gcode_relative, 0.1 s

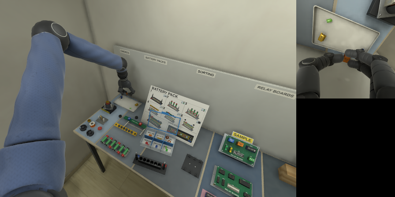R 643 -924 91, 11 -16 -98, 87 49 2, 5, tips 0 -16 159, 15 7 160, -15 16 160. Base. Camera -146 -382 845, 53 -54 -65, -71 -70 1

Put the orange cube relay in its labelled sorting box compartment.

G91 G1 X-21.0 Y14.7 Z4.9 A-1.6 B-1.8 C0.1 S1.6
